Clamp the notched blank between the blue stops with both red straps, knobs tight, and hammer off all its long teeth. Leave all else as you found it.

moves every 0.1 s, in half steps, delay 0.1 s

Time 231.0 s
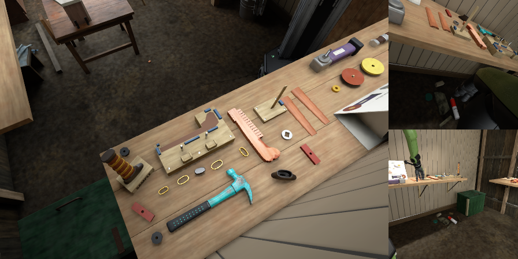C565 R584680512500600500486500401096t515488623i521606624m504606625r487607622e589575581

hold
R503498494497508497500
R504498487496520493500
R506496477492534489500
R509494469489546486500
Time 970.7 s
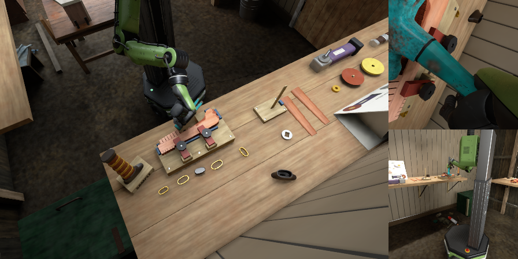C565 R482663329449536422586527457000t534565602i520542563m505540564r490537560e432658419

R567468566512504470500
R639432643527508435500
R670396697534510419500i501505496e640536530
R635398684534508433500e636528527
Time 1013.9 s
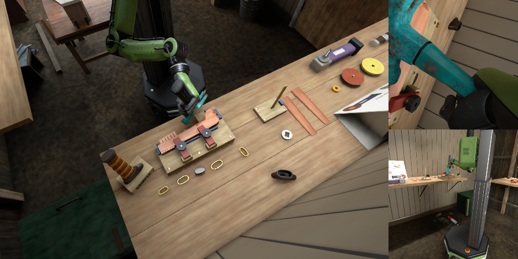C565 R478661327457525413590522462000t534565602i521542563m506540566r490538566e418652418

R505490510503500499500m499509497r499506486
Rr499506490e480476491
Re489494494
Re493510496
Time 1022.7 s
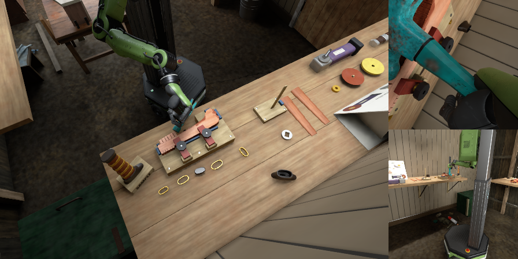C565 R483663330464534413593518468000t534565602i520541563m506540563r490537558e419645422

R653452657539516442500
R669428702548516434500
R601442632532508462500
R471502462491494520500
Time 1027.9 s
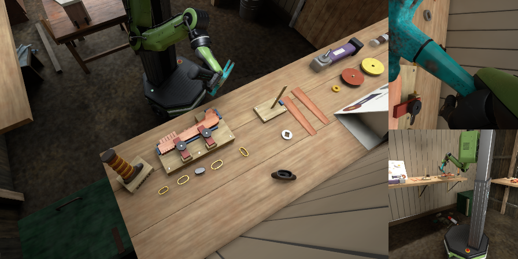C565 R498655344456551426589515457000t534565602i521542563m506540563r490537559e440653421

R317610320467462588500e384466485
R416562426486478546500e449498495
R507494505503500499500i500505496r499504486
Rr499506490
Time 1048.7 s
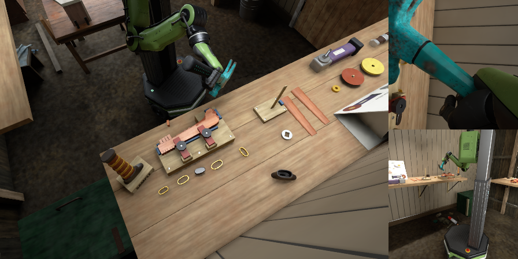C565 R509643354466561429588495454000t534565602i521542563m506539563r490537558e448654420

R315640311472482590500i499505497r499506491e350464485
R264628309471474598500e339438487
R328574386481478570500e393450491
R509496516502500501500e502512501
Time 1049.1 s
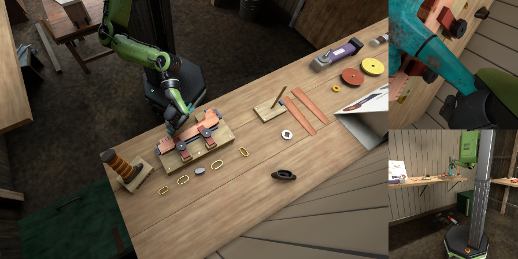C565 R476662323452527417586532460000t534565602i520542564m506540565r490537564e424646418

R490484486496496501500
R488488485498498499500e487488495
Ri500505496e491498495
R491498497
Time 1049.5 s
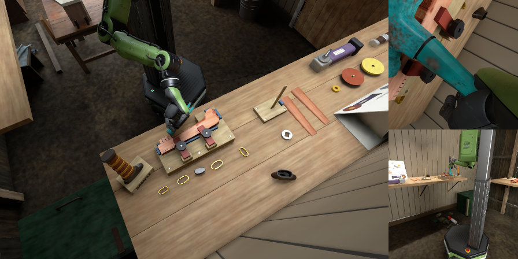C565 R477661324452529417587530460000t534565602i520542563m506540564r490537560e424645418

Rm499509499r500506489
R521486514503500492500
R593456573514510460500
R657414632527516431500
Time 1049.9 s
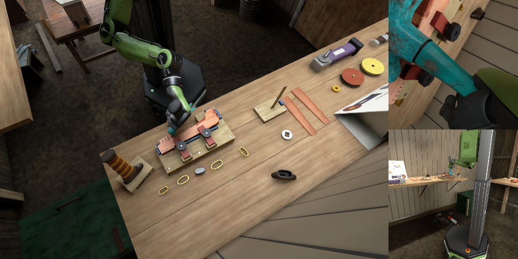C565 R483658329453537420588522458000t534565602i520542563m505540563r490537559e428647419

R682382675535518419500i501505496
R624410629528510446500
R489516483500496513500
R362616351477482570500
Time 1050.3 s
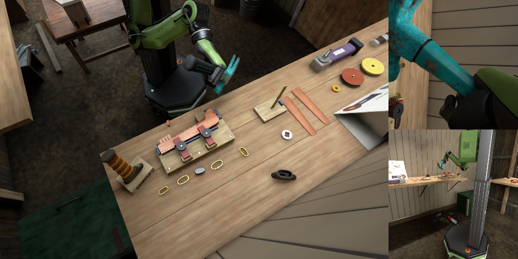C565 R506645350462558428589501454000t534565602i521542563m505540563r490537559e445652420

R278640306468476595500
R266608334473472592500r499506491
R418532451491486537500
R506490502500498500500r499504486
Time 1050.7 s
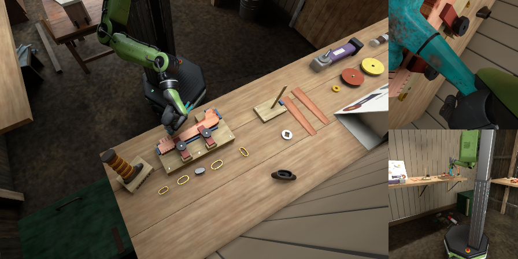C565 R478663325452529417586532461000t534565602i521542564m505540564r490537560e424645418

R487482483i499504495r499506490
R485492488
R487498495
hold
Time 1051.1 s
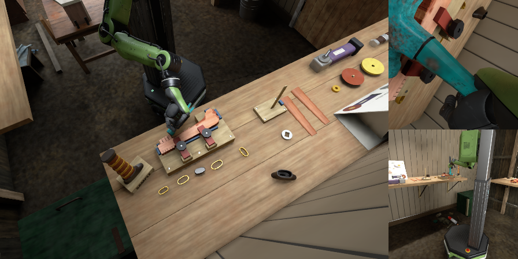C565 R477661324452529417587530460000t534565602i520542563m505540564r490537560e425645418

R495496496501496503500
R555470543511504476500r499506489e528516504
R630434606520514443500e587546507
R678398661531518424500e634562511
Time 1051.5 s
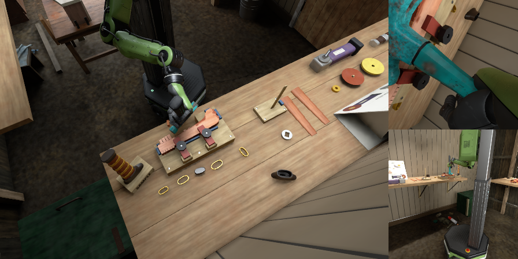C565 R488656333455542422589516457000t534565602i520541563m505539563r490537558e431648419

R671380675536514423500e653544516
R562456564515502476500i500505496e559518506
R422574409486488546500e434492494
R312640314472478590500r500506491e352466485
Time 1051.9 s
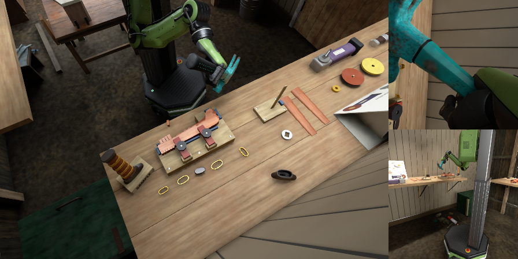C565 R506645350463558428589501454000t534565602i520541563m505539563r490537558e448652421

R262632311471472598500m500510500e342442486
R328574386480478569500e395454490
R510500519502500501500r499506490e504516501
R490482486495496502500
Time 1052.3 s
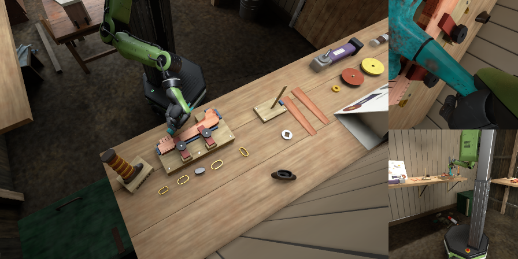C565 R478662325452528417586533462000t534565602i520542563m506540564r490537560e425645419

R487484483
R487490489
hold
hold
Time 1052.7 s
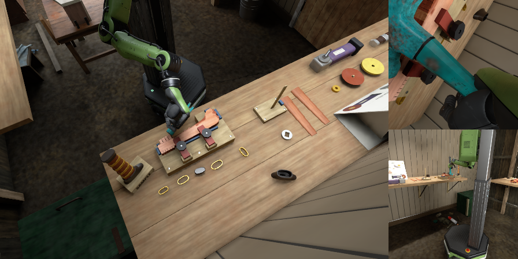C565 R477661324452529417587531461000t534565602i520542563m506540564r490537560e425644419

R570462553511508470500m500509498
R646422616525518435500
R684382663533520418500
R652386658533514431500
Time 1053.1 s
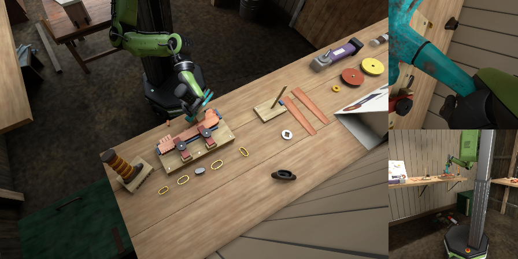C565 R500649343459555427589505455000t534565602i520541563m506539563r490537558e441650420

R531480532508500490500m499510499
R397592385482484555500
R297644313471476592500
R264622322472470596500i501506496r499506493e349440488
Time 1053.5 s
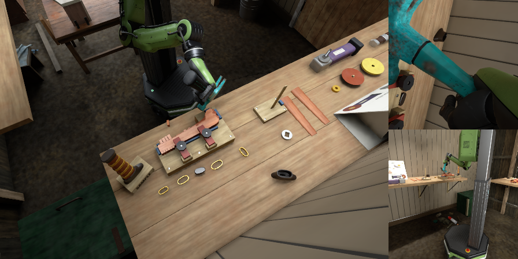C565 R487658330453540421588523459000t534565602i520541563m505539563r490537558e432647419

R349562406482478562500e409462493
R523500530505502498500m500510498r499505488e512524502
R489476477494496500500r499506490 B500500499
R488478479i500504496
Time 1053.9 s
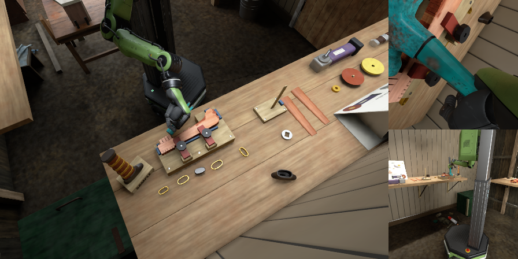C565 R478662324452529417586534462000t534565602i521542563m506540564r490537561e426644419

Rr500506489
R487490495
hold
R517484512503500492500i499504496r499506489
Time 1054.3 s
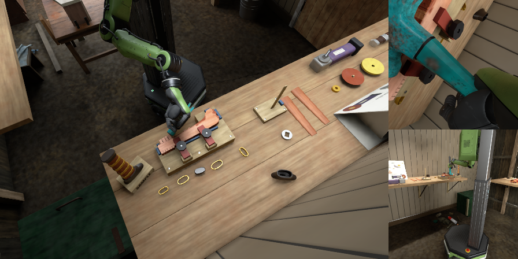C565 R478660323453528417587532462000t534565602i521542563m506540564r490537561e425643419

R592454569516510461500
R657414631528516434500r499506489
R684380674535518421500m499509499e642540519
R623408631526510446500e608530513
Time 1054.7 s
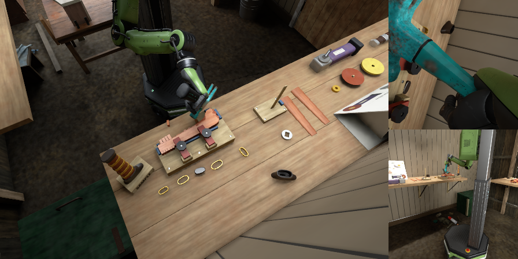C565 R498650340459552425590509457000t534565602i520542563m506540563r490537559e436647420

R490522488500496513500e496512499
R362618353479482571500e393480489
R284644314472474594500e352458487
R269612338473470592500m500510500r500506491e364444487
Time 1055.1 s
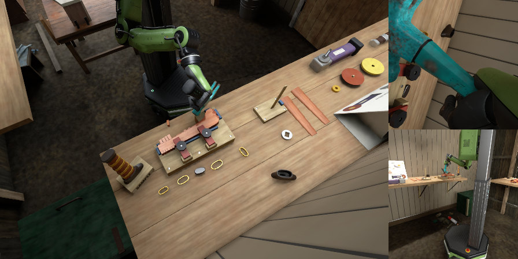C565 R484659327453535419588528461000t534565602i520542563m505539563r490537558e430644419

R403540446490484541500e440478495
R506492506501498498500i500504495r500506485
R489478479496496501500r499506489
hold
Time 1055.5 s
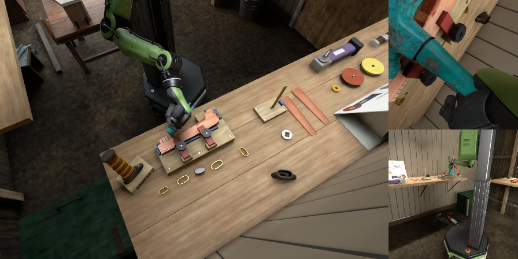C565 R479661323453528416587533463000t534565602i520542563m505540564r490537560e426642419

R487498495
hold
R490496492499496504500
R545474533509504480500
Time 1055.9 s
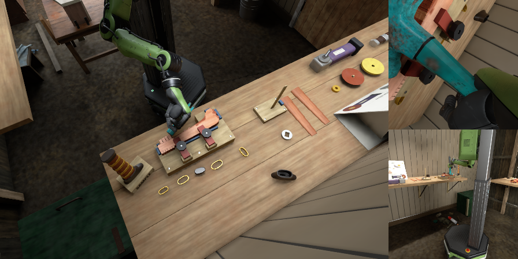C565 R478660323453529416587533463000t534565602i520542563m505540564r490537560e426642419

R622436593521516446500e578532509
R673394645530522423500e621546512
R674380673536520422500e646546514
R571448574516506472500e564518506
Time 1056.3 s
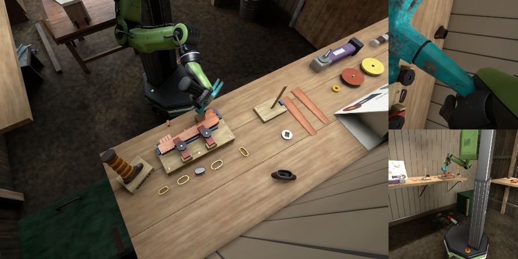C565 R507644348464561430589500454000t534565602i520541563m506539563r490537558e446648421

R431568424490488539500e446496496
R319644331474478584500r499506492e368476489
R271632326473472592500e354454488
R297590372478472579500e386452491
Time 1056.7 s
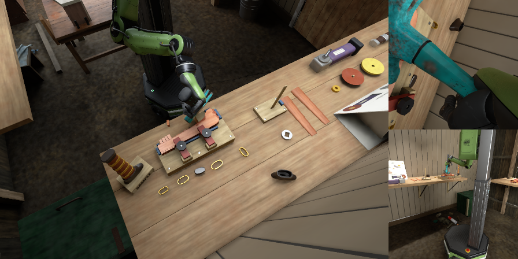C565 R478661323452532418587532462000t534565602i520541563m505539563r490537558e427642419

R459516483497492520500i501505496e475494499
R496488492498496499500
Re488486493
R488488487i500504496r500506489e491498495
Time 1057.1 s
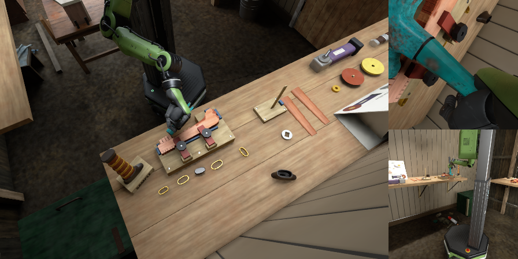C565 R478661322453531417587533463000t534565602i521542563m505540564r490537561e426639420

R488498498498498506500e491512495
R489498494e487508493
R491498490e491504497
Rm499509498e492500497
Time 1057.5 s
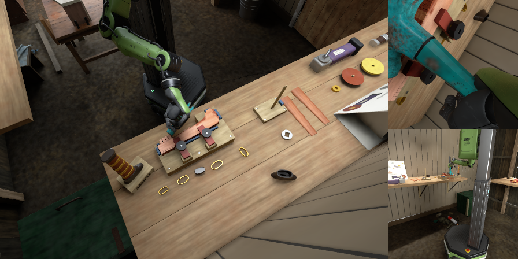C565 R478661323453530417587533462000t534565602i521542563m506540564r490537560e426640419

R503492503501498498500
R573458552510508472500i499504496
R647416606523518440500
R685378653533522420500
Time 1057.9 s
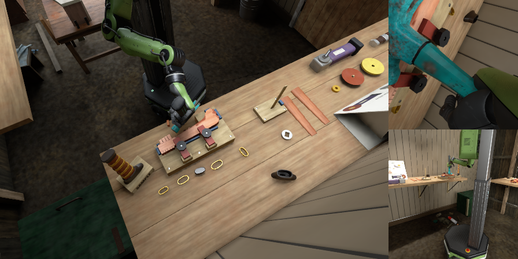C565 R491654332455545423589517458000t534565602i520541563m505539563r490537558e435644420

R657380649532518429500
R533482533510500491500
R397606395486482557500r499506492
R297662325473472592500m500510500
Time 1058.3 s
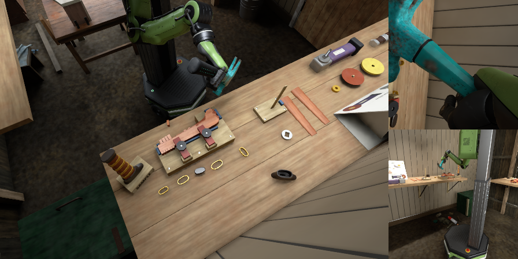C565 R501649340457552426589512457000t534565602i520541563m505539563r490537558e442645421

R255634329472466596500
R358562417484478556500
R543488541510504491500
R497484480498498495500r499506487 B500500499
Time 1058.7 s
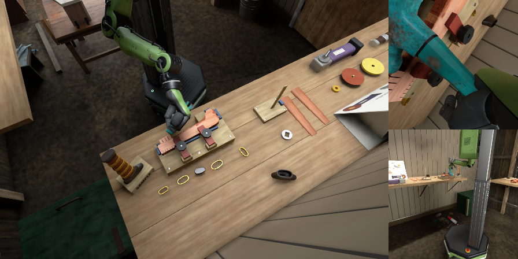C565 R480664327451532419585537463000t534565602i520541564m505540564r490538559e430643420

R470480455
Ri500504495r499506491
hold
hold
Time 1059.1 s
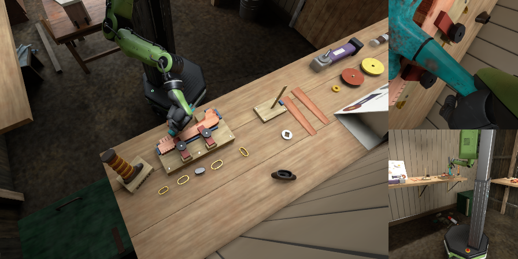C565 R479661323453530417586534463000t534565602i520542563m506540564r490537560e428641419

R565460543510504474500
R642416607523516442500e586530510
R682370655528520423500e622540510
R650386656530516434500e621538512
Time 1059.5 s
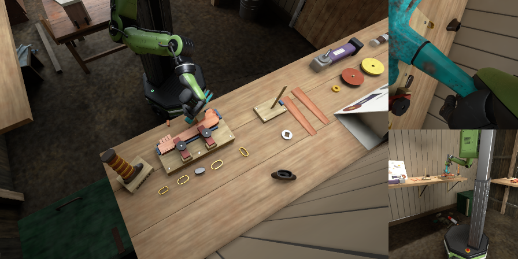C565 R501649340460554427590509457000t534565602i520541563m505539563r490537558e442645421

R534476540507500492500e526512503
R402596401485482554500i501505495e425492494
R303652328473472590500e366474489
R265628333472468594500e362454488
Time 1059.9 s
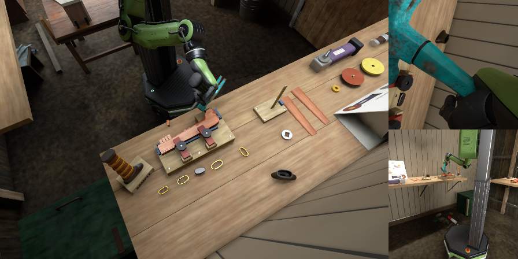C565 R489657330454539420589526462000t534565602i521541563m505539563r490537558e433642420

R333572403482476566500e409464492
R505504517503500503500i500505496r500505488e501510503
R490480479496496500500r500506489 B500500499
R490482481e489488494
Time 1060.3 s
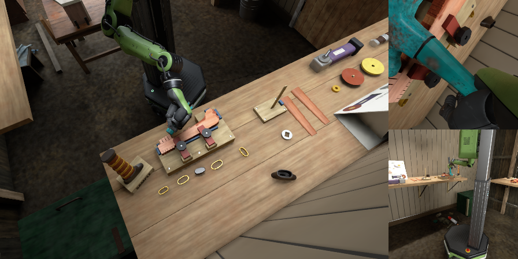C565 R479662323454529416586538465000t534565602i521542563m506540564r490537561e428639420

R488484487e488496493
Rr499506489e487510495
Ri499504496e485508495
R487498489499496504500r499506489
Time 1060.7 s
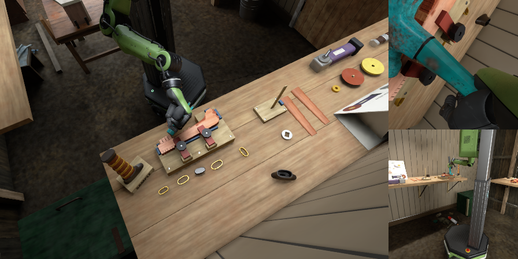C565 R479660323454529416587536465000t534565602i521542563m506540564r490537561e428638420

hold
R489486496500498506500
R494458500500502511500m499509498
R498424506499506515500
